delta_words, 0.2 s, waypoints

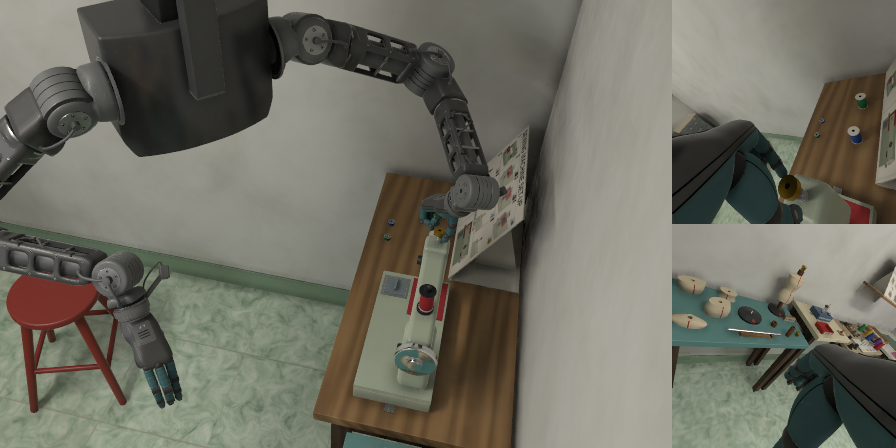R -315 1086 736, 0 100 0, 52 0 -86, 96, tips 15 -12 123, 21 106 124, 4 106 125, -13 107 122. L 260 1080 1137, 1 100 -3, 56 -3 -82, 21, tips 15 -22 125, 15 -72 125, 6 -44 74, -10 -41 65. Base. Camera 1355, 1 68 73, 100 -2 0

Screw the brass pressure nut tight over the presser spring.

R away 1 tipaway 0 L right 2 up 1 away 3 ccw 38 tipleft 1t500500500i500499500m500500500r500501501 B500500500
